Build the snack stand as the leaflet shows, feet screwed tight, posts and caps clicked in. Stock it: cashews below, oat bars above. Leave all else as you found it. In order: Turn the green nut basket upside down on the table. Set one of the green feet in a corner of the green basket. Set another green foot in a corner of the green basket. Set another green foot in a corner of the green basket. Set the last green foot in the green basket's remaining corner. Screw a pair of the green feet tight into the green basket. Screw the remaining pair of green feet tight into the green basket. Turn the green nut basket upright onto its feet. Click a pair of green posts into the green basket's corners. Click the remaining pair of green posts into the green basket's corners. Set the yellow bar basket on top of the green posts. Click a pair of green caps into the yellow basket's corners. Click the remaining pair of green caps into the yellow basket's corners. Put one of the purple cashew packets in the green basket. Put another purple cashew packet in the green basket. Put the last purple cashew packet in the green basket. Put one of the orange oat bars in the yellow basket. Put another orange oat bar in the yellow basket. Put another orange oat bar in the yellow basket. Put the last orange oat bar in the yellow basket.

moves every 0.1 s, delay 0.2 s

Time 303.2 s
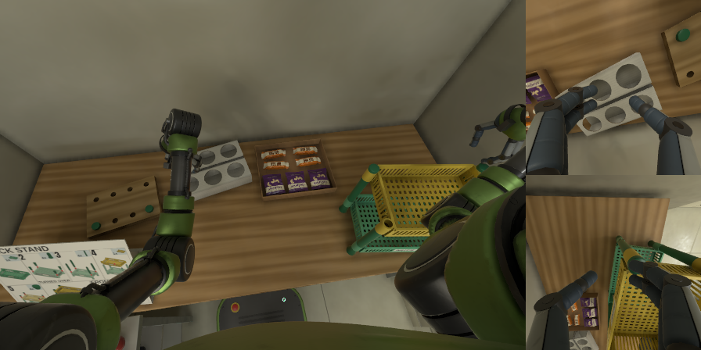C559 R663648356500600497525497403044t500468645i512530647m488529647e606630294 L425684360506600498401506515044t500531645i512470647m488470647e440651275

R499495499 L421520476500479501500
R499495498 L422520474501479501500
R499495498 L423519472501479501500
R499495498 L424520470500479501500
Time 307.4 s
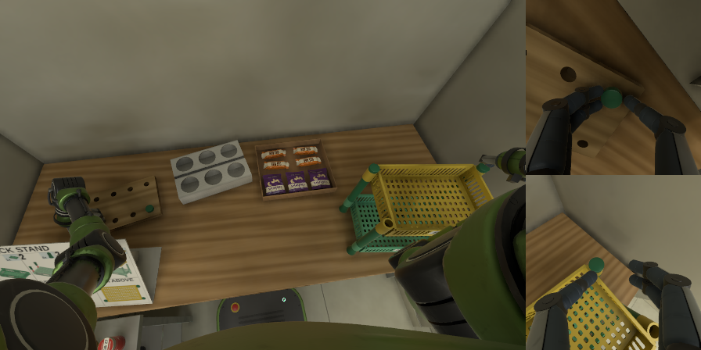C559 R663641337556570544580468449044t500468645i512530647m488530647e585652270 L336726321503600502428503430027t500522645i512479647m488479647e404642274

R458492518503461461500 Lt500497499i500503499m500503499
R455493522502461461500 Lt500491497i500509497m500508497
R452494525501461460500 Lt500486494i500514495m500513495
R449495527500461460500 Lt500485494i500514495m500514495
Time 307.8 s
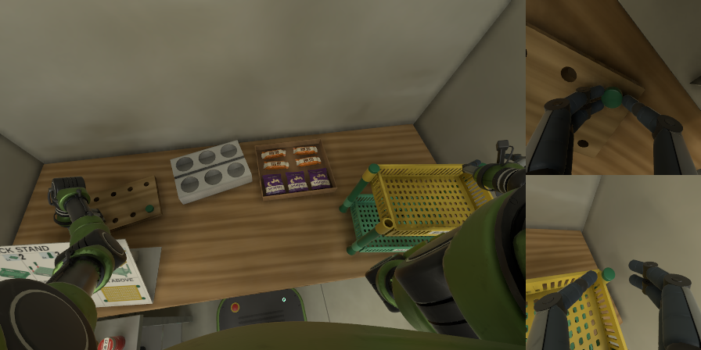C559 R651638342556542572573435481044t500468645i512530647m488530647e573657264 L336726322503600502428503430023t500520645i512479647m488480647e405642275

R446495528499461460500 L500497499t500485494i500514495
R444496529498460461500 L500493499
R442497529497460461500 L500487499
R442499529496459462500 L500481499
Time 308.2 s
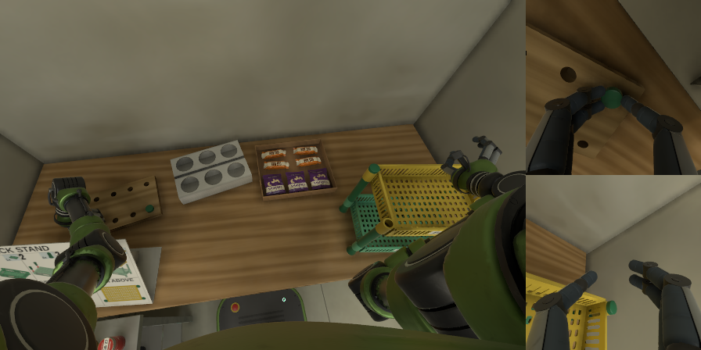C559 R634636351534521592541409506044t500468645i512530647m488530647e565658261 L336726322503600502428503430021t500519644i512481646m488481646e405642274

R441501527496459462500 L499474499
R441502526496459463500 L497469498
R441504524495459463500 L494464498
R442506522495459463500 L491459498
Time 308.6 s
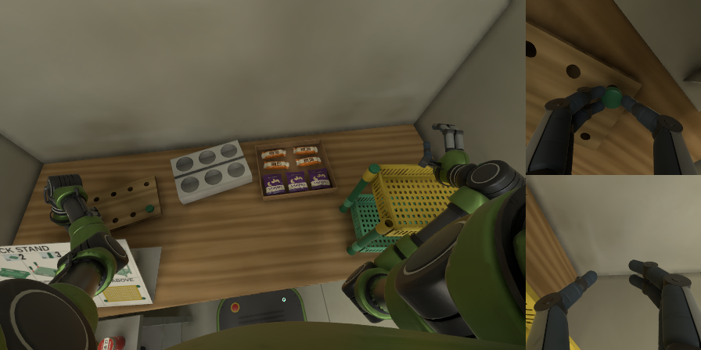C559 R615635361498518598494402518044t500468645i512530647m488530647e563659262 L336720321502600502428503430021t500519644i512481646m488481646e406644273

R443509520494458463500 L489456498
R445511517494458464500 L488455497
R447513515493458465500 L488454497
R449516512493457465500 L488454497
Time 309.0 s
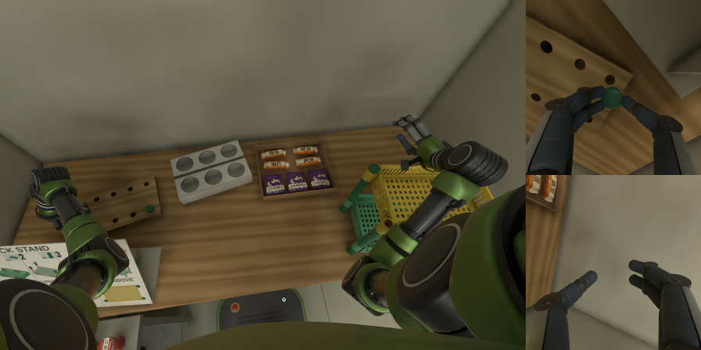C559 R595638368465531588448415509044t500468645i512530647m488530647e564658267 L333707321503600502428503430021t500519644i512481646m488481646e406644272

R452519510493457465500 L488454497
R455523508493457465500 L488455497
R458526506494457465500 L488455497
R461528504494457466500 L488454497
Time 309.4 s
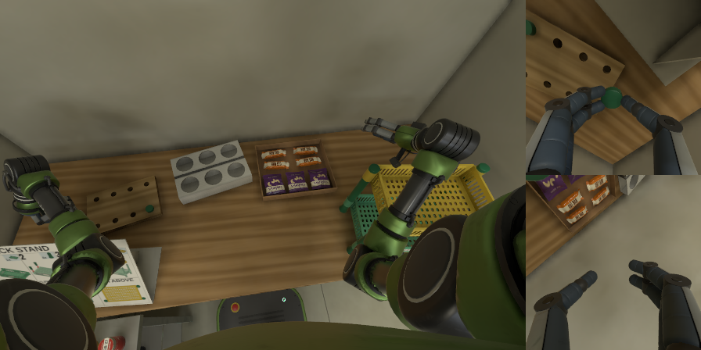C559 R578644371445555563421441483044t500468645i512530647m488530647e564656274 L329693320502600502428503430021t500519644i512481646m488481646e403642273

R465531502494457466500 L488454497
R470535500493457466500 L488454497
R474539499493457466500 L488454497
R479542499494456466500 L489455497
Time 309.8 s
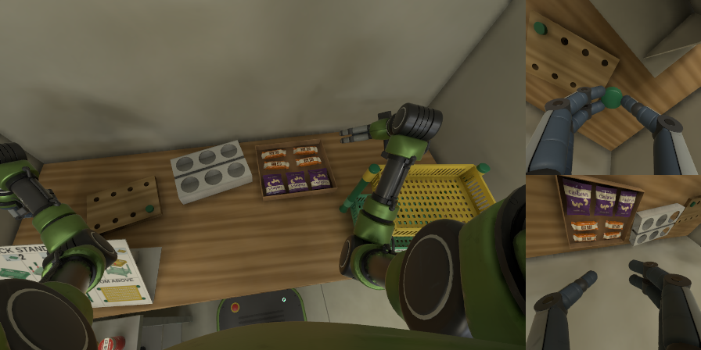C559 R565654372448579532421470447044t500468645i512530647m488530647e560656279 L325678320503600502428503430021t500519644i512481646m488481646e399638275

R484546499494456466500 L489455498
R488547498495458467500 L490458498
R493544498495463470500 L492466498
R496537498497470476500 L494475498
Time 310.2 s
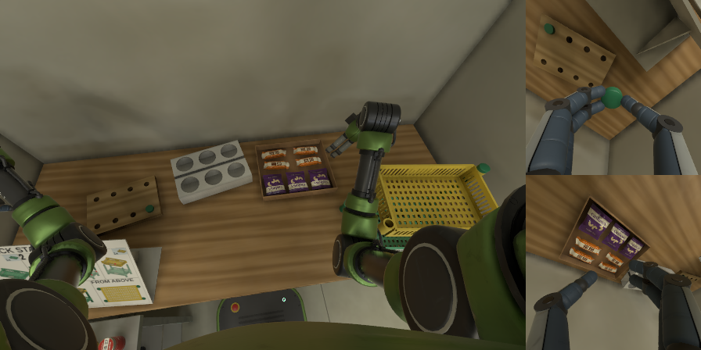C559 R559668371473596506448491415044t500468645i512530647m488530647e556656278 L321664319503600502428503430021t500519644i512481646m488481646e394634277

R499523499498480485500 L498485498
hold
R501504499
hold
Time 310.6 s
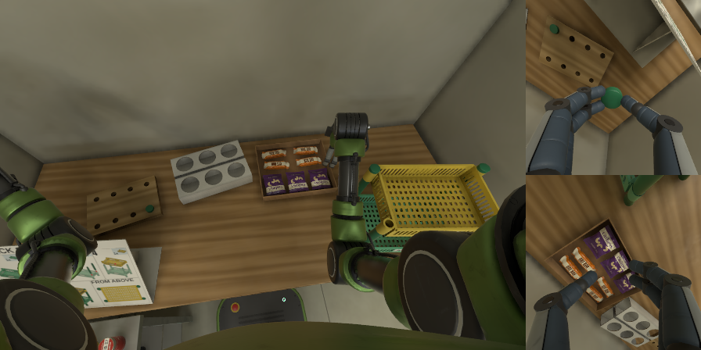C559 R558679371498600497475497403044t500468645i512530647m488530647e554657276 L319657319503600502428504430021t500519644i512481646m488481646e392631278

L501499499
hold
hold
R502500499
R503500498 L502498498
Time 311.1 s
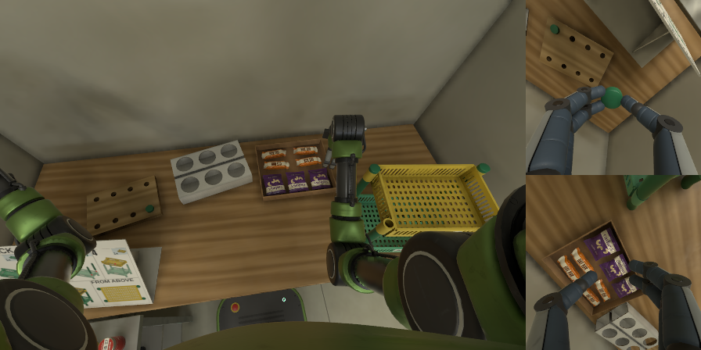C559 R558680371499600497477497403044t500468645i512530647m488530647e553657275 L319657319503600502428503430021t500519644i512481646m488481646e392631278

hold
hold
L502499499
hold
hold
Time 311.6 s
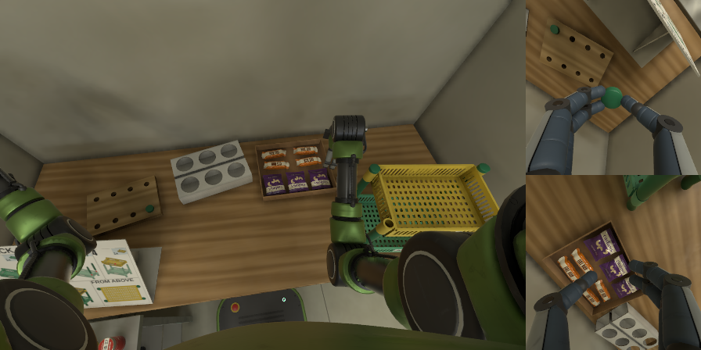C559 R558680371499600497477497403044t500468645i512530647m488530647e553657275 L319656319503600502428503430021t500519644i512481646m488481646e392632278

B500500501
B500501508
B499501519
B498502532
B498503543
B498504553
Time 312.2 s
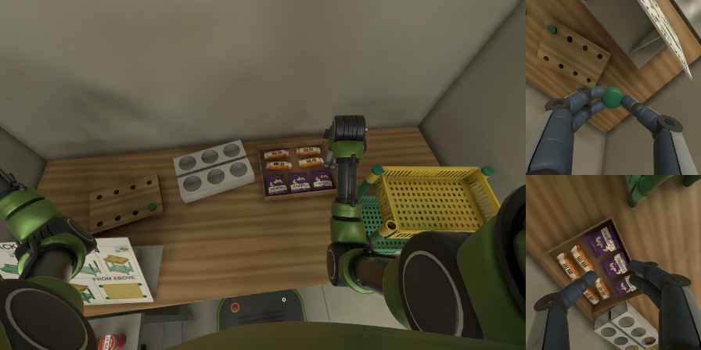C559 R558680371499600497477497403044t500468645i512530647m488530647e552657275 L319656318503600502428503430021t500519644i512481646m488481646e391632276

R500499499 B497504562
B497504569
B497504574
B497505577
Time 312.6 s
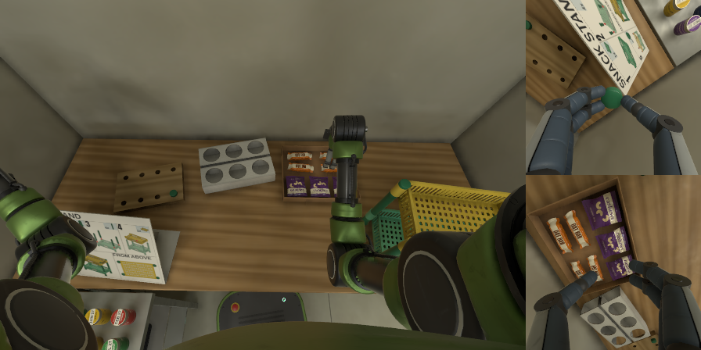C559 R558680371499600497477497403044t500468645i512530647m488530647e552657276 L319657318503600502428503430021t500519644i512481646m488481646e390632275

B496505577
B496505575
B496505572
B497504566
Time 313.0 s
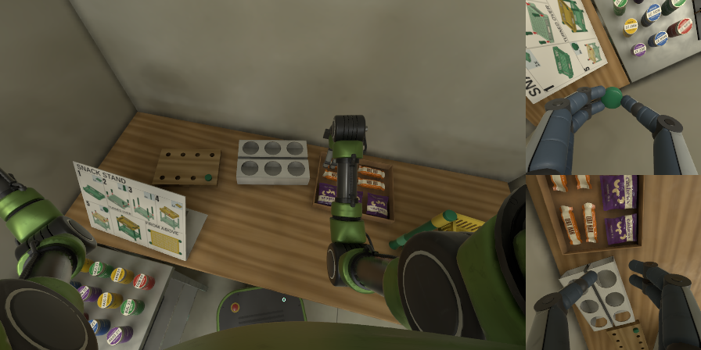C559 R559680371499600497477497403044t500468645i512530647m488530647e552657276 L319657318503600502428504430021t500519644i512481646m488481646e390632274

B498503557
B498503548
R502500500500500500500 B498503537
B499502525
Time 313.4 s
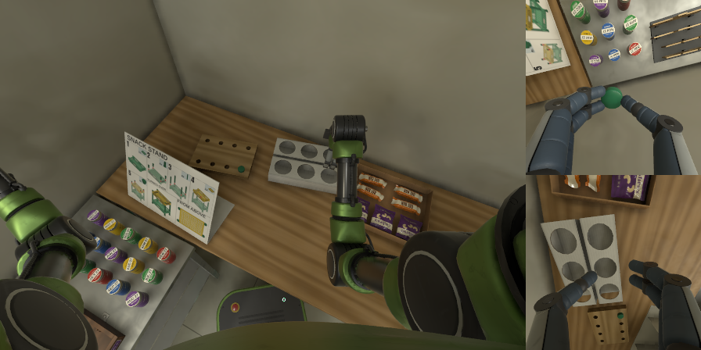C559 R559680371499600497477497403044t500468645i512530647m488530647e553657276 L319657319503600502428504430021t500519644i512481646m488481646e392632277

B500501512
R502500499
hold
hold
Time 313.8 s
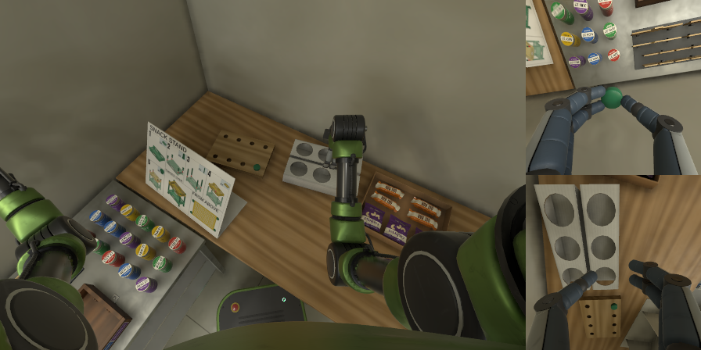C559 R559680371500600497477497403044t500468645i512530647m488530647e554657276 L319657319503600502428504430021t500519644i512481646m488481646e393632278

hold
hold
R489504502 L502502499
R476510507 L505507499
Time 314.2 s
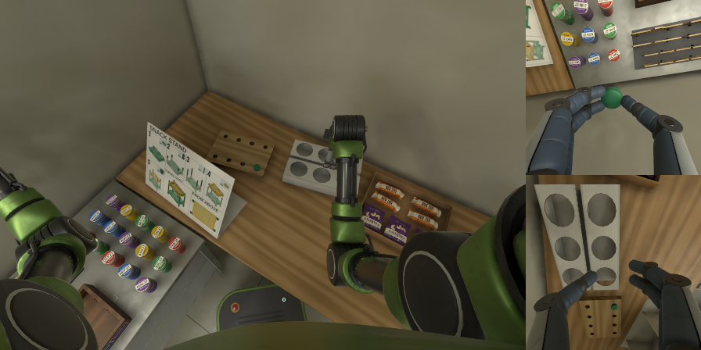C559 R558680371500600497477497403044t500468645i512530647m488530647e553657275 L319656319503600502428503430021t500519644i512481646m488481646e392632278

R458518514 L509515500
R445524518 L512522501
R437527520 L514528501
R433528521 L516533501
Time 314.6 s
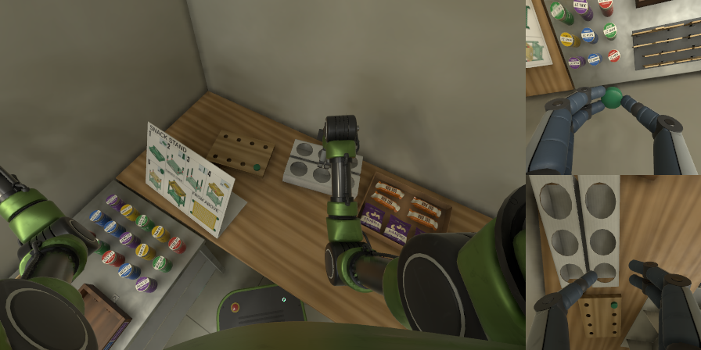C559 R550684374500600497477497403044t500468645i512530647m488530647e551656277 L320659319503600502428503430021t500519644i512481646m488481646e394634277

R432528521 L517535500
R432529521 L517536500
R432529521 L518536501
R432529521 L518536501
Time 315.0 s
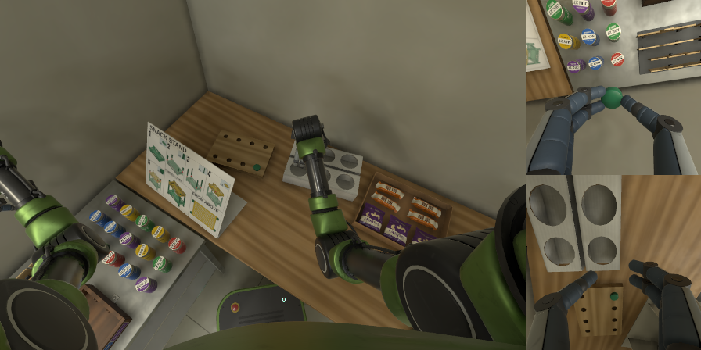C559 R529693380500600497477497403044t500468645i512530647m488530647e544654284 L325670319503600502428503430021t500519644i512481646m488481646e399638275

R432528521 L518536501500499501500
R434528520 L517535500
R443530517 L517534500
R455532513 L516531500
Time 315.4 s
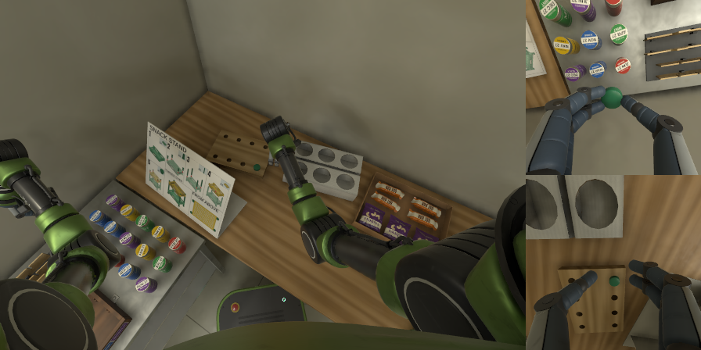C559 R506703387500600497477497403044t500468645i512530647m488530647e535648294 L330682320502600502429503430021t500519644i512481646m488481646e404642272

R472531507 L513524500
R486527502501499501500 L509516500
R496518499 L506509499
hold
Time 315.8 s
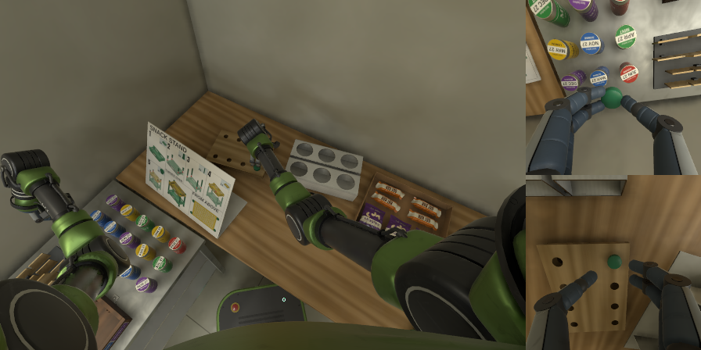C559 R492713392500600497477497403044t500468645i512530647m488530647e528642300 L335692320502600502429503430021t500519644i512481646m488481646e408645271

R501502499
hold
hold
hold
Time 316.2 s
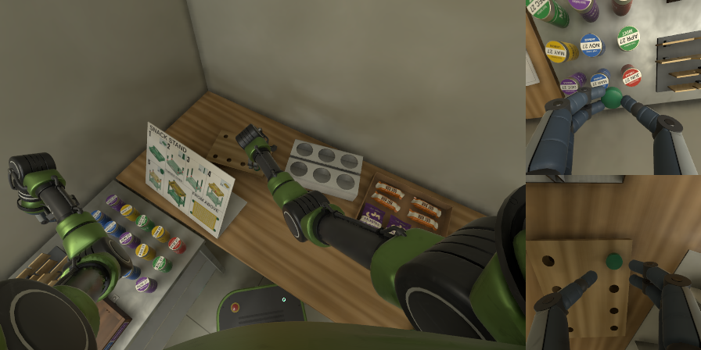C559 R491716392499600497478497403044t500468645i512530647m488530647e528642301 L335694320502600502429503430021t500519644i512481646m488481646e408645270

L501498500
R502499499 L502498500
L502498500
L502498500
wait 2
R502504499
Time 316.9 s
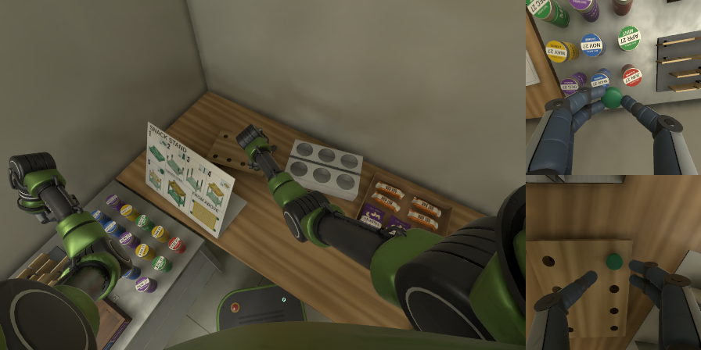C559 R492716392499600497478497403044t500468645i512530647m488530647e528642301 L336694321502600502429503430021t500519644i512481646m488481646e408645271

R502510499
R502518499
R502523499t500504500i500495500m500496500
R502523499t500505500i500494500m500495500
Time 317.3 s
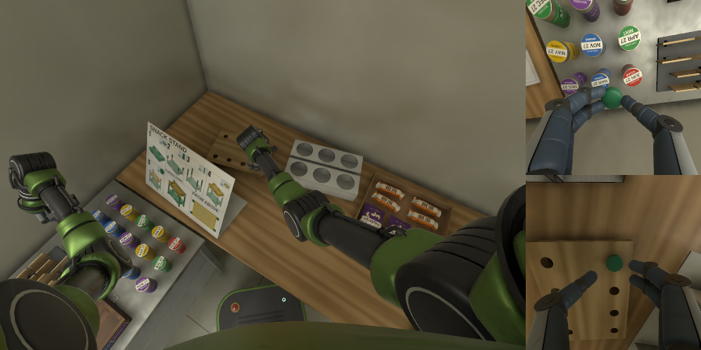C559 R492719392499600497478497403044t500468645i512530647m488530647e527641301 L336694321502600502429503430021t500519644i512481646m488481646e408645271

R502518499t500505500m500495500
R501511499t500505500i500494500m500495500
Rt500505500i500494500m500495500
Rt500505500i500494500m500495500
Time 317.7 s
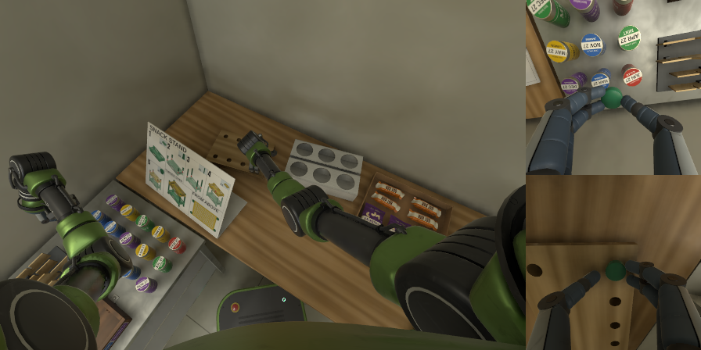C559 R492726392499600497478497403033t500474645i512524647m488524647e526639304 L336694321502600502429503430021t500519644i512481646m488481646e408645271

Rt500505500i500499500m500495500
Rt500505500m500495500
Rt500505500m500500499
Rt500503499i500494499m500496499
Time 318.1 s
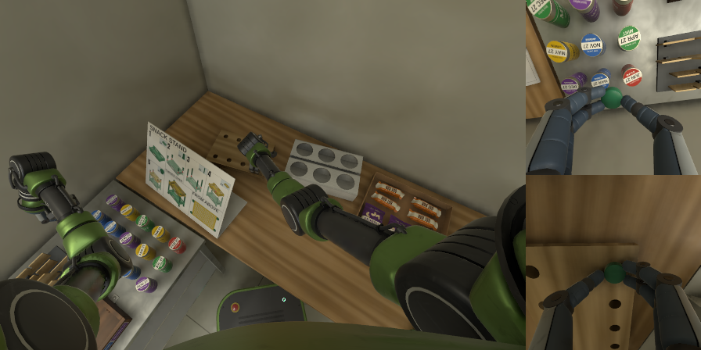C559 R492726392499600497478497403024t500479646i512521647m488520647e526639304 L336694321502600502429503430021t500519644i512481646m488481646e408645271

Rt500509497i500489497m500491497
Rt500514494i500484495m500485495
R501498499t500515493i500485494m500485495
R501492499t500513495i500487496m500487496
R501484499t500511496i500489496m500490497
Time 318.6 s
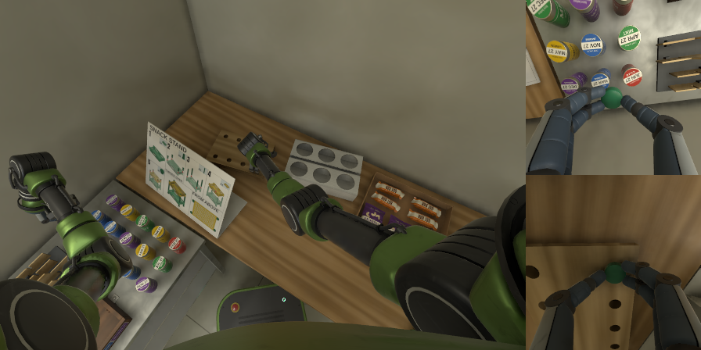C559 R492726392499600497478497403021t500481645i512519647m488519646e526639304 L336694321502600502429503430021t500519644i512481646m488481646e408645271

R501479499i500489497
R501477499 Lt500486495i500515494
R501483499
hold
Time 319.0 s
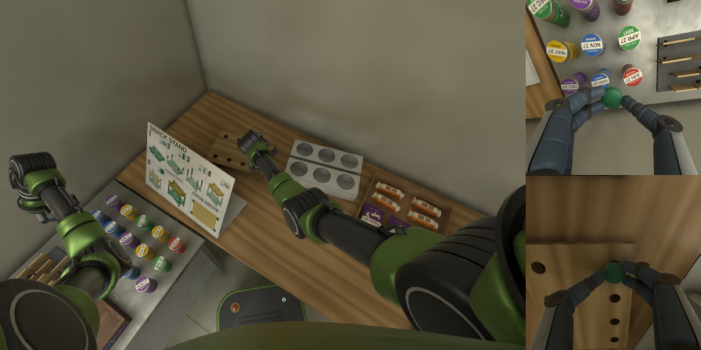C559 R492721392499600498478497403021t500481645i512519647m488519647e527641302 L336694321502600502429503430021t500519644i512481646m488481646e408645271

hold
hold
hold
R509490496499510505500 L515495498501506500500
R517480493498520510500 L531492498501512501500
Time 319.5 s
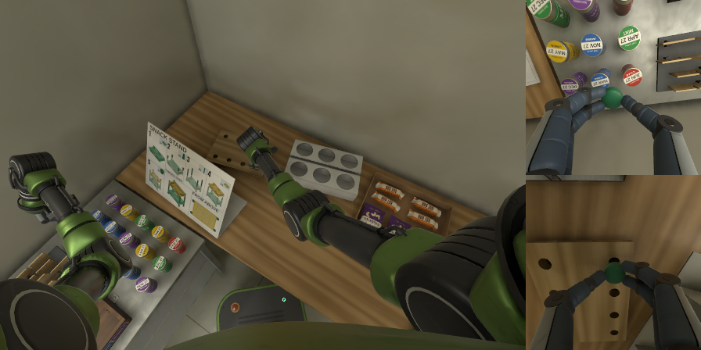C559 R492719392499600497478497403021t500481645i512519647m488519647e528642301 L336694321502600502429503430021t500519645i512481646m488482646e408645271

R527469488497533516500 L553488497501521502500
R534462484498541520500 L568485496501526502500
R537460480498547522500i500488496m500489497 L577482496501530502500
R537460478499550523500t500513495i500487495m500488496 L580482496501532502500
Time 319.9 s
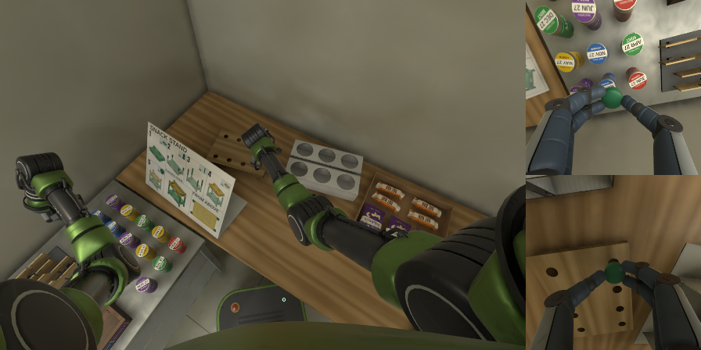C559 R497713389487599497456492410021t500481645i512519647m488519647e534646296 L346692320501600503419502441021t500519645i512481646m488482646e419651264

R535462477500551523500t500515494i500485494m500486495 L580482496502533502500
R534464476502551523500t500516494 L580483496502533502500
R533467475503551522500 L580482496502533502500
R532469474503551522500 L581482496501532502500
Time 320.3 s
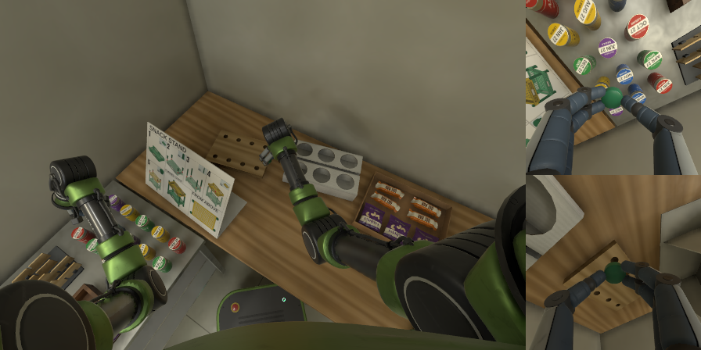C559 R507700384464593510420475445021t500481645i512519647m488519646e542653285 L370686320499600504404500472021t500519645i512481646m488482646e434658252

R530471473504551522500 L581482496501532502500
R529473473504551522500 L581483496501532502500
R528476473505551522500 L580483496502533502500
R527477473505551522500 L580483496502533501500
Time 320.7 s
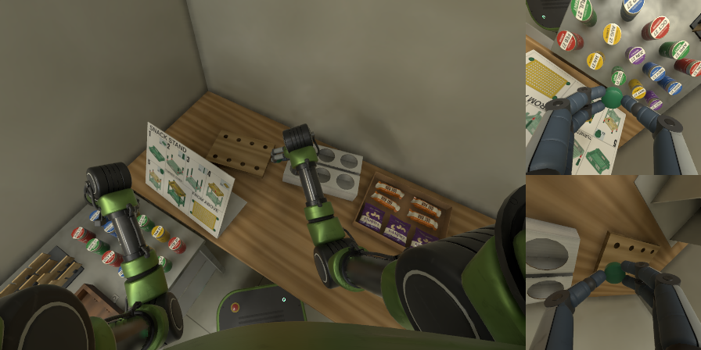C559 R517690376456581538411454494021t500481645i512519647m488519646e548658271 L396680320498600506400497508021t500519645i512481646m488482646e442660239

R525479473505551522500 L580483497502533501500
R524480474505551522500 L580483497501533501500
R524482475504552522500 L580483497501533502500
R523483476504552523500t500514495i500487496m500487496 L581483497501533502500
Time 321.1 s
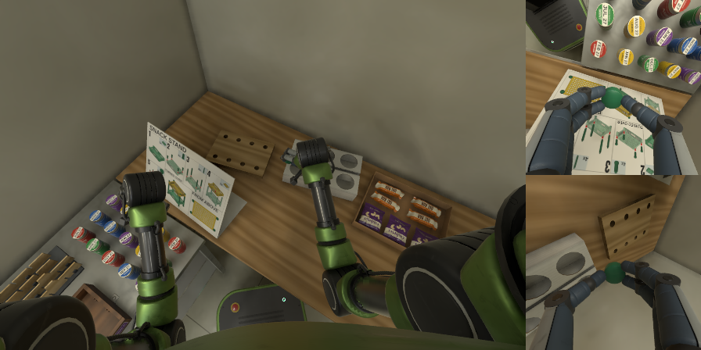C559 R526682369466568565434434536021t500481645i512519647m488519646e551660258 L422675319497600508410494543021t500519645i512481646m488482646e443659230

R522484476503552523500t500516494i500486495m500486495 L581483497501532501500
R522484477503551523500 L581483497501532501500
R521485478502551523500t500514495i500487496m500487496 L581483497501533501500
R521485479501551524500t500516494i500485495m500486495 L581483497501533501500i500514496
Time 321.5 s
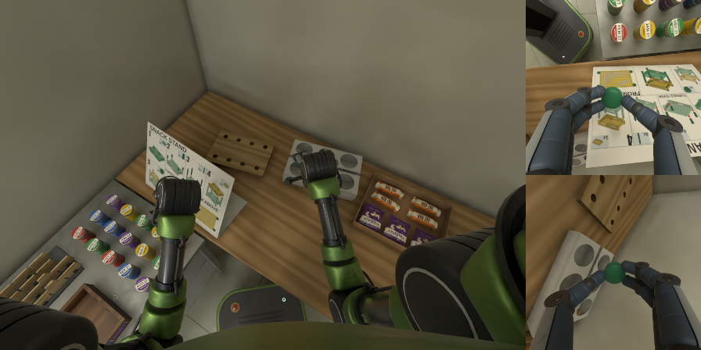C559 R533677362493560580481421558021t500481645i512519647m488519646e553660249 L447669319498599510431491572021t500519645i512481646m488482646e441659229

R520486480500551524500 L581483497501533501500
R521486480499551524500 L581483497501533501500
R520486481498551524500 L582483497501533501500
R520487482497551525500 L582482497502533501500
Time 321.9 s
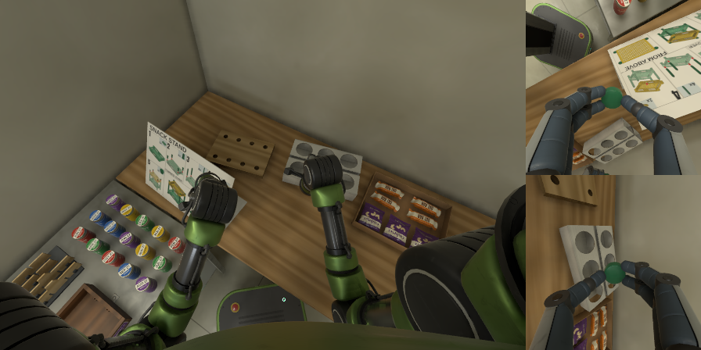C559 R541672356522561576534422553021t500481645i512519647m488519647e554659247 L473664319499599512462489592021t500519645i512481646m488482646e444660236

R520487483496550525500 L582482497502532501500
R521487483496550525500t500511497i500489497m500490497 L580483497501532502500
R521486484495550525500 L571485497501528501500
R521486484494550526500t500511496 L558487497501523501500
